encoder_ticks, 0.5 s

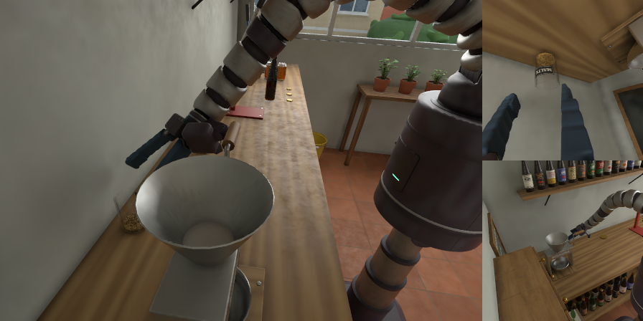R joints 14 24 -13 18 -76 -12 52, 775 209 1036, 49 59 -64, -77 64 1, 99. Torso joints 414. Camera 514 633 1431, 9 -82 -56, -99 -14 5
2208,2322,1903,2247,1179,1910,2640,99,414

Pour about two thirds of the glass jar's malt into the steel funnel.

2191,2322,1899,2244,1183,1924,2664,99,414
